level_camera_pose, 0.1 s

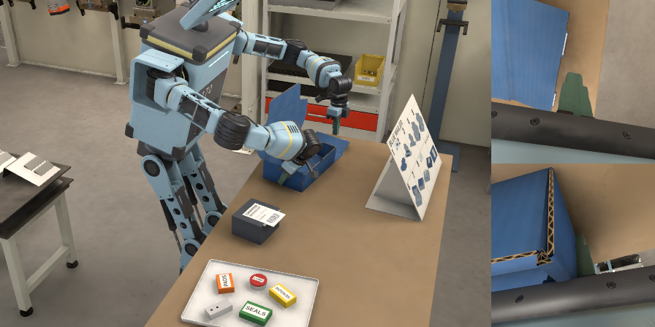R 139 1125 1766, -38 89 26, -56 0 -83, 9. L 376 1111 2117, -1 100 -2, 56 2 83, 0. Base. Camera 1148, 0 51 86, 100 0 0
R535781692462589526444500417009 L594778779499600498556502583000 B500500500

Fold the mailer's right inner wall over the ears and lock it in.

R534782692460588527444500417000 L593782777496600492556509583000
